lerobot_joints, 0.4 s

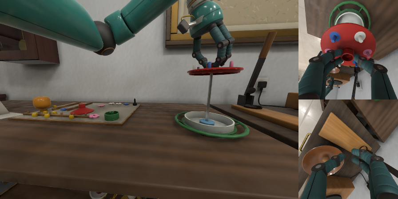R joints 131 66 -100 63 -56 68 134, 694 -243 160, 25 31 -92, 37 85 39, 15, tips 0 -17 145, 12 16 147, -12 16 147. L joints 109 52 -44 103 -95 98 123, 540 50 201, 27 -26 -93, 66 75 -2, 24, tips 0 20 145, 12 -21 146, -12 -20 146. Torso joints 366. Base. Head 31 10. Camera 172 48 145, 84 51 -17, 52 -85 0
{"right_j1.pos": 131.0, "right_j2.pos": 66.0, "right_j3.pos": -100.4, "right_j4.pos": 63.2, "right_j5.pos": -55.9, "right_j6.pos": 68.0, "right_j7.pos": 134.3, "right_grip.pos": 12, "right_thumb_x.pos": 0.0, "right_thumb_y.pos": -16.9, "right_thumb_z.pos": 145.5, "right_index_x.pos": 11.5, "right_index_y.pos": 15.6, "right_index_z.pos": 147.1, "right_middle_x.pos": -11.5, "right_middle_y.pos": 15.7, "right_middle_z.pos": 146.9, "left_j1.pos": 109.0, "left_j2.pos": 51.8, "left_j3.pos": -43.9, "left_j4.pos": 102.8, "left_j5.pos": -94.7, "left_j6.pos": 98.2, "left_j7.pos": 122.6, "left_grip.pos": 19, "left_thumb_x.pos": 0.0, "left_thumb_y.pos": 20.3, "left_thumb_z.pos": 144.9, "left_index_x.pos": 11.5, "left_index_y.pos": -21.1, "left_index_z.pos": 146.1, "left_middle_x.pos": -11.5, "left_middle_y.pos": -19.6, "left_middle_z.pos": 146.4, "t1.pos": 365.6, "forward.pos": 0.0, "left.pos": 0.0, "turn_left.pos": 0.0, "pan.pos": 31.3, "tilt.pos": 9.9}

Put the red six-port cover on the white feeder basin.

{"right_j1.pos": 130.8, "right_j2.pos": 65.6, "right_j3.pos": -100.4, "right_j4.pos": 62.3, "right_j5.pos": -55.8, "right_j6.pos": 68.2, "right_j7.pos": 133.9, "right_grip.pos": 12, "right_thumb_x.pos": 0.0, "right_thumb_y.pos": -16.7, "right_thumb_z.pos": 145.5, "right_index_x.pos": 11.5, "right_index_y.pos": 15.7, "right_index_z.pos": 147.1, "right_middle_x.pos": -11.5, "right_middle_y.pos": 15.8, "right_middle_z.pos": 146.9, "left_j1.pos": 104.9, "left_j2.pos": 52.0, "left_j3.pos": -45.3, "left_j4.pos": 105.2, "left_j5.pos": -97.6, "left_j6.pos": 95.2, "left_j7.pos": 122.9, "left_grip.pos": 7, "left_thumb_x.pos": 0.0, "left_thumb_y.pos": -4.6, "left_thumb_z.pos": 133.6, "left_index_x.pos": 11.5, "left_index_y.pos": -0.2, "left_index_z.pos": 138.1, "left_middle_x.pos": -11.5, "left_middle_y.pos": 0.3, "left_middle_z.pos": 138.7, "t1.pos": 365.5, "forward.pos": -0.3, "left.pos": 0.1, "turn_left.pos": 0.0, "pan.pos": 31.2, "tilt.pos": 9.9}
